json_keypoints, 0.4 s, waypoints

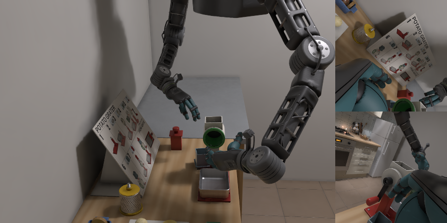R 177 20 180, -22 33 -92, 6 94 33, 75, tips 15 2 125, 24 92 126, 6 92 125, -10 40 66. L 272 380 240, -56 -83 0, -72 48 50, 94, tips 15 8 124, 21 -101 126, 4 -101 126, -13 -102 122. Base. Camera 856 1195 749, -41 -83 -37, -89 45 -5
{"right": {"points": [203.3, -19.7, 290.3, 174.5, -24.6, 164.5, 180.4, 65.3, 195.8], "thumb": [15.5, 1.5, 124.6], "index": [24.1, 92.0, 125.6], "middle": [6.4, 91.7, 125.2], "ring": [-9.9, 40.1, 65.8]}, "left": {"points": [338.8, 479.6, 240.8, 230.6, 407.7, 268.7, 312.7, 352.6, 211.7], "thumb": [15.2, 7.7, 124.1], "index": [21.0, -101.4, 125.5], "middle": [3.9, -101.5, 125.6], "ring": [-12.7, -102.0, 122.1]}, "base": [0.0, 0.0, 0.000]}

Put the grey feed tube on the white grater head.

{"right": {"points": [224.8, 92.7, 201.7, 159.0, 69.2, 93.0, 198.3, 156.8, 92.6], "thumb": [15.4, 1.2, 124.7], "index": [24.1, 92.2, 125.6], "middle": [6.4, 91.9, 125.2], "ring": [-9.9, 40.1, 65.9]}, "left": {"points": [339.2, 479.1, 241.0, 230.9, 407.4, 269.2, 313.0, 352.0, 212.2], "thumb": [14.7, 8.3, 124.6], "index": [21.1, -101.4, 125.5], "middle": [3.8, -101.3, 125.6], "ring": [-12.7, -102.1, 122.1]}}
